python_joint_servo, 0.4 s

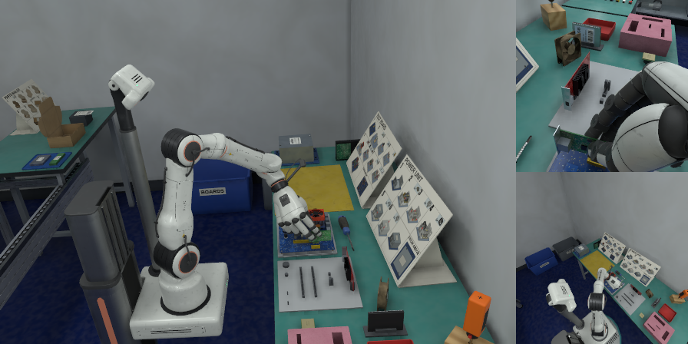R joints -47 9 118 -74 88 143, 513 192 81, 51 -1 -86, 1 -100 1, 0, tips 21 58 176, 33 74 178, 10 75 177, -15 61 80, -31 59 72. Torso joints 429. Base. Camera 431 -1176 1048, -6 89 -46, 100 3 -9
arm.servo_j([-0.820, 0.152, 2.055, -1.287, 1.543, 2.501])
arm.gripper.move(0.000)
arm.move_thumb(0.021, 0.058, 0.176)
arm.move_index(0.033, 0.074, 0.178)
arm.move_middle(0.010, 0.075, 0.177)
arm.move_ring(-0.015, 0.061, 0.080)
arm.move_little(-0.031, 0.059, 0.072)
torso.move(0.429)
base.move(0.000, 0.000, 0.000)

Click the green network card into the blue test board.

arm.servo_j([-0.823, 0.165, 2.062, -1.286, 1.540, 2.522])
arm.move_thumb(0.025, 0.088, 0.163)
arm.move_index(0.030, 0.059, 0.171)
arm.move_middle(0.008, 0.063, 0.170)
arm.move_ring(-0.015, 0.062, 0.079)
